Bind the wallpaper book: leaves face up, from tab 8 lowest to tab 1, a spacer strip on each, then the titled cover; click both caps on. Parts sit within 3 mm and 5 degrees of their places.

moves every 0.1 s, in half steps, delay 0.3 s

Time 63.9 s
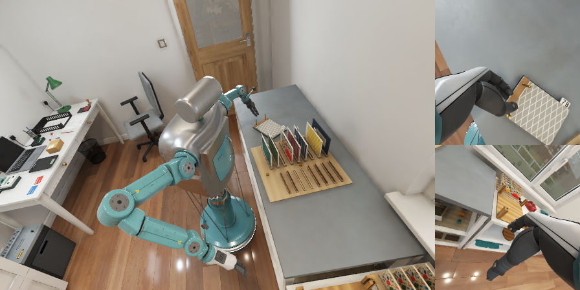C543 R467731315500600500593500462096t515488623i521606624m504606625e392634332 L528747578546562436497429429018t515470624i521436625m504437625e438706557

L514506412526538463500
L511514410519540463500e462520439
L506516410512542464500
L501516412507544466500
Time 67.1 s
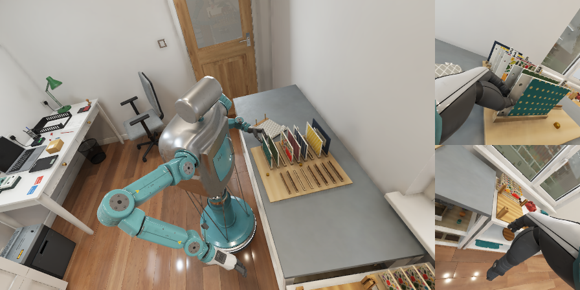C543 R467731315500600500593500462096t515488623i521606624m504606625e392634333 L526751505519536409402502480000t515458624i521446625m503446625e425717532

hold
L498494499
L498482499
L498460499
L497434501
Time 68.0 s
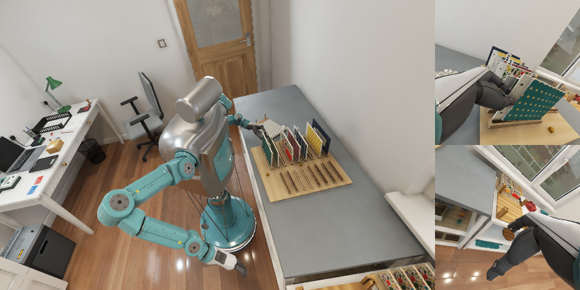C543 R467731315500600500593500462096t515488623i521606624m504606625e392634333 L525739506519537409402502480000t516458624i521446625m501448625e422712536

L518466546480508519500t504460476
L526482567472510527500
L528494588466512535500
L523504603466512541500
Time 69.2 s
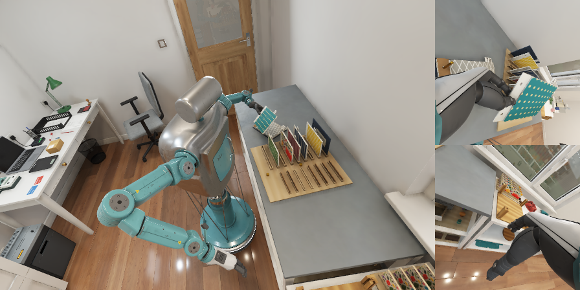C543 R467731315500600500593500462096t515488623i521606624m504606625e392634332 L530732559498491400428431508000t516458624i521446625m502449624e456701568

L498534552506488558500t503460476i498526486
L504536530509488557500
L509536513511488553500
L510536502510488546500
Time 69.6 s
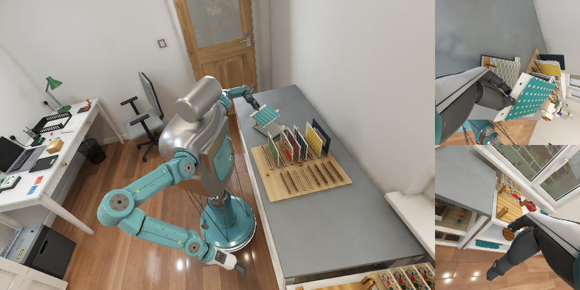C543 R467731315500600500593500462096t515488623i521606624m504606625e392634332 L529738575509492401462408504000t516458624i521446625m502449624e470693573

L510532498509490537500
L508530497507492528500
L506526496505494518500
L502522496502496510500
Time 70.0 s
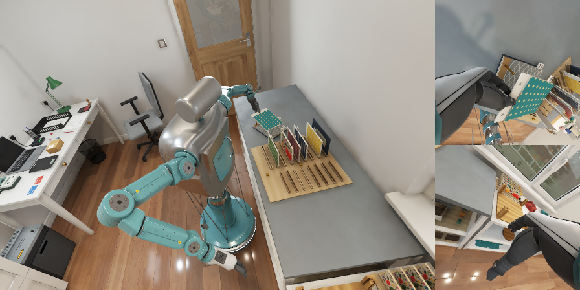C543 R467731315500600500593500462096t515488623i521606624m504606625e392634332 L531746577519503402495400496000t516458624i520446625m502449624e475690575

L501514498
hold
L500502500
L500500500500500500500
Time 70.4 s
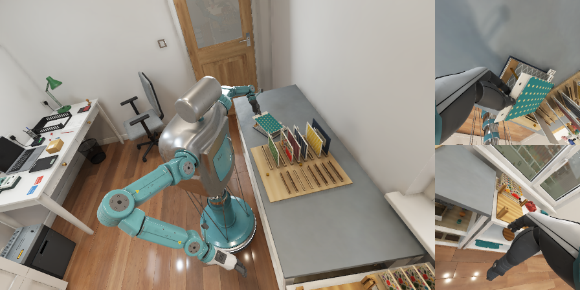C543 R467731315500600500593500462096t515488623i521606624m504606625e392634332 L532751576521507403504400494000t516458624i520446625m502449624e477691574

hold
Lt502460475i499526485
hold
hold
L500500500503498493500e485492504
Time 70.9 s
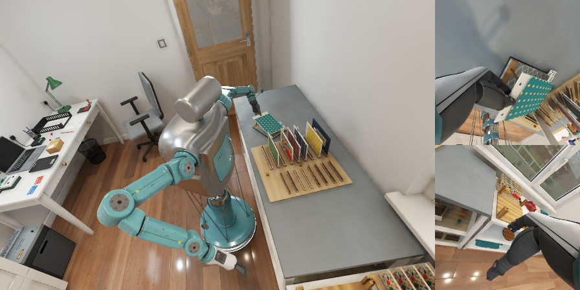C543 R467731315500600500593500462096t515488623i521606624m504606625e392634332 L532751576521507403505400494000t516459624i520446625m502449624e477691574

L500498500507496485500
L498498499507494481500
L500496500507494481500
L500498500505496489500m504513492
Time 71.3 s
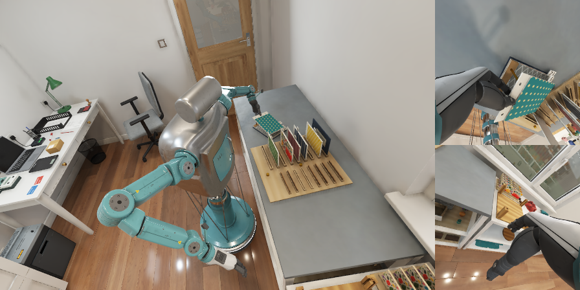C543 R467731315500600500593500462096t515488623i521606624m504606625e392634333 L533751576522508403501400492000t515458624i520446625m502449624e474690575

hold
hold
hold
L500502500
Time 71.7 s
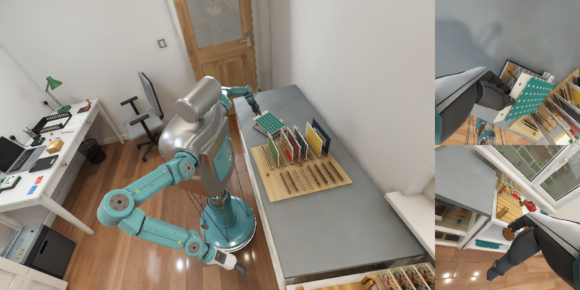C543 R467731315500600500593500462096t515488623i521606624m504606625e392634333 L533750576526510404492401487000t515458624i520446625m502449624e469690575

L501504498t501460476m503513493
L501506498
L500508500m502511494
L500508500m499507497
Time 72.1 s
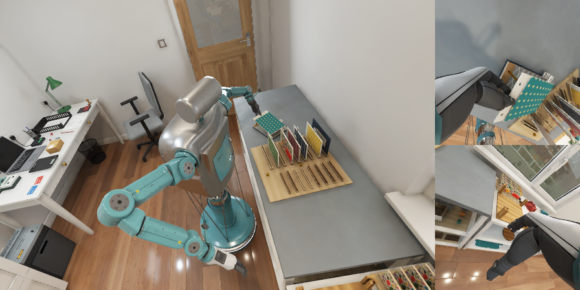C543 R467731315500600500593500462096t515488623i521606624m504606625e392634333 L533751576527510404492401487000t515459624i520446625m502449624e469691575

L501508498
L500510500m502513493
L500510500m501512494
L500508500m500511495
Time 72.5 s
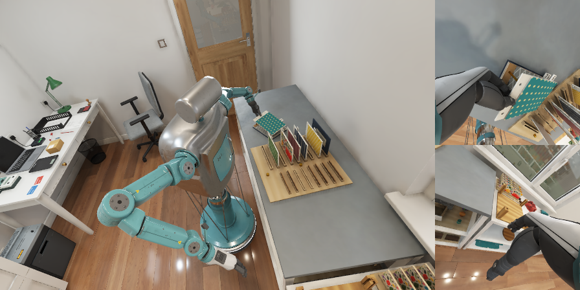C543 R467731315500600500593500462096t515488623i521606624m504606625e392634333 L533752576526510404492401487000t515458624i520447625m503448625e469692574

Lm498509496
Lm499510495
hold
Lt503460476m501513493
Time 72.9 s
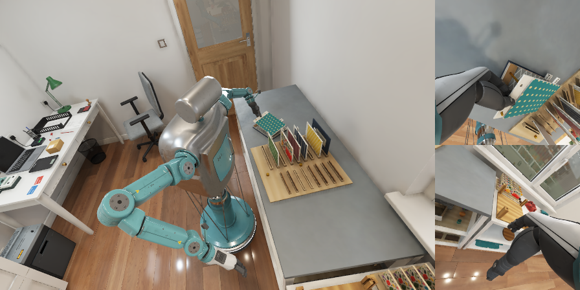C543 R467731315500600500593500462096t515488623i521606624m504606625e392634333 L533754576526510404492401487000t514458624i520447625m506447626e470693574

hold
hold
Lt504460476i499525486m498509496
L502498501
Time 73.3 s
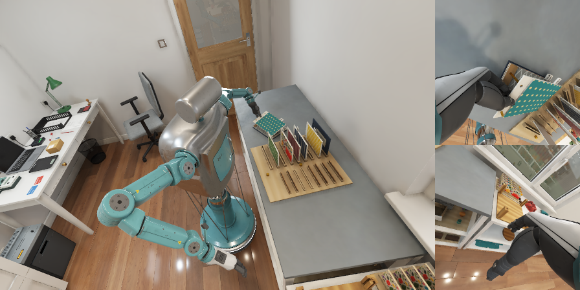C543 R467731315500600500593500462096t515488623i521606624m504606625e392634333 L533754576526510404492401487000t514458624i520447625m506447626e470693574

hold
L502498501500502500500m499512494
L501502498
L501504498
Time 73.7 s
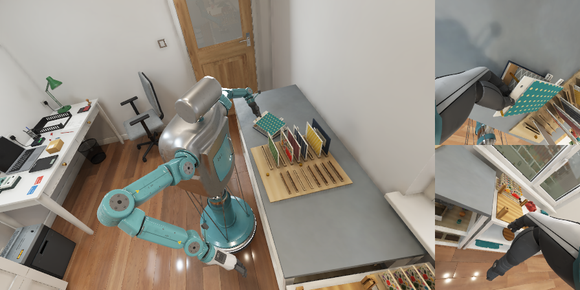C543 R467731315500600500593500462096t515488623i521606624m504606625e392634333 L533754576526510404492401487000t513458624i520447624m506446626e470693574

L500504500
Lt506460476
hold
hold
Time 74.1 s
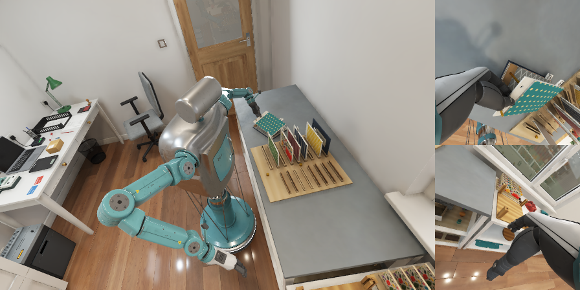C543 R467731315500600500593500462096t515488623i521606624m504606625e392634333 L533755576526510404492401487000t513458624i520447624m507446626e471693574

hold
hold
L500508500500500500500t502478490i500513494m499506497
L500514500504500502500t499500500i500501500m500501500
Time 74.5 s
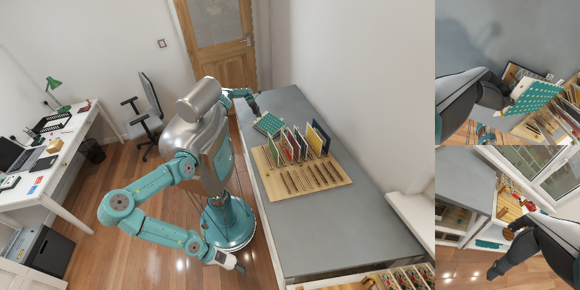C543 R467731315500600500593500462096t515488623i521606624m504606625e392634333 L533755576526510404492401487000t514458624i520447624m507446626e471693574

L500516500512500508500t500501500i500499500m500499500
L500518500518500513500t500499499i499497500m501497500
L499518497522500515500t500497498i499495500m501496500
L499518497522500515500t500495498i500496500m501496500e487486505
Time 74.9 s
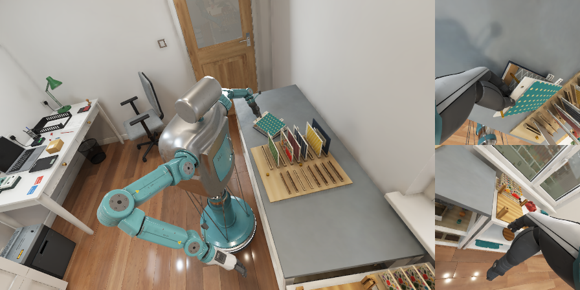C543 R467731315500600500593500462096t515488623i521606624m504606625e392634333 L533756576525512404493401485000t514463625i521449624m506447625e471693574

L496514505515500511500t501496497i500493501m500494500e490502498
L490508513t502492497i501495501m499496500e495506497
L484504521t502489496m497498500e496504498
L477498531t502486497e498502499
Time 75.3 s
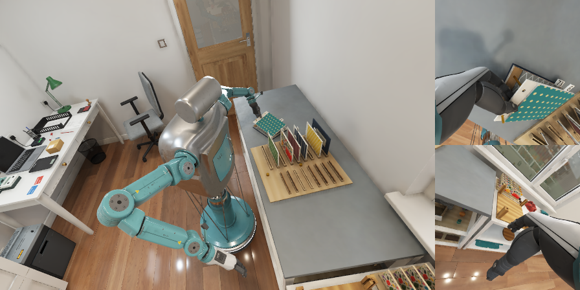C543 R467731315500600500593500462096t515488623i521606624m504606625e392634332 L533759576523528407502404472016t513474626i520444624m507443625e469690575

L474488537502500501500t501485496m498500500e497500501
L476480533t501485497e492502498
L485484522t501488497
Lt500492498
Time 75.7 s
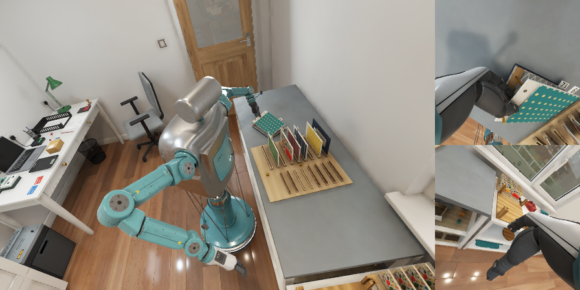C543 R467731315500600500593500462096t515488623i521606624m504606625e392634332 L530758581523529407503404471018t515472625i521440625m505440625e469690575

Lt500495499
Lt500496499
Lt500497500
Lt500498500
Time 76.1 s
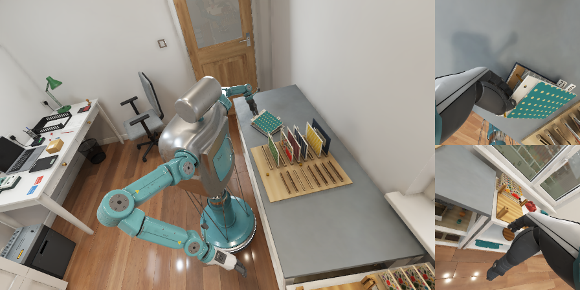C543 R467731315500600500593500462096t515488623i521606624m504606625e392634332 L528755584523530407503405470008t516463623i521440625m504440625e468690575

Lt499499500
hold
Lt499500500
L498498499
L498496499t499500500
L495494497t500501500e488506497
L489492495t500503501e480510495
L490490493e478508494
L492490494e484504497
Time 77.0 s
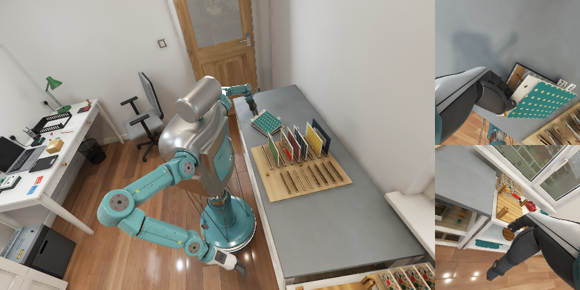C543 R467731315500600500593500462096t515488623i521606624m504606625e392634332 L527755584523530407503405470009t515464624i521440625m504440625e467691574

L495490496t500501500e490504498
L497488497e491508496
L501490498e495508496
Li500501500
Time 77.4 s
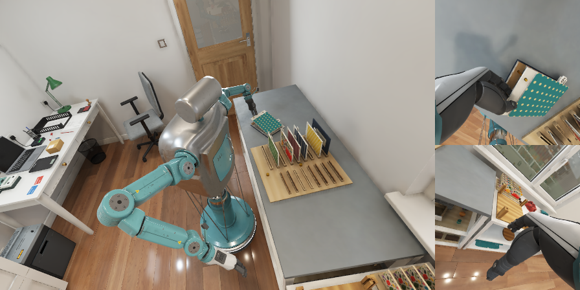C543 R467731315500600500593500462096t515488623i521606624m504606625e392634332 L525753583523530407503405470013t515467625i521439625m504439625e463692574

hold
hold
hold
Li500501500
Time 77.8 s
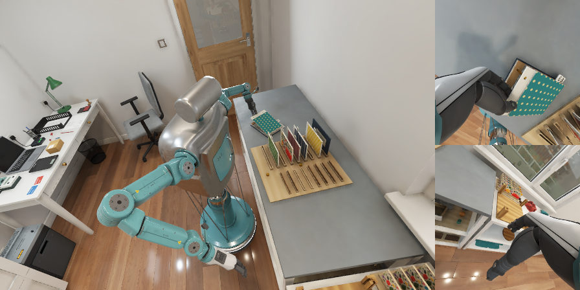C543 R467731315500600500593500462096t515488623i521606624m504606625e392634332 L525751583523530407503405470013t515467624i521439625m504439625e462693573

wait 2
L500508500t500495500m500505500
L500516500i500500499
L500522500t500495500i500499500m500506500
L500524500t500495500i500499500m500506500
L500526500t500495500i500499501m500506500
L500524500m500502499
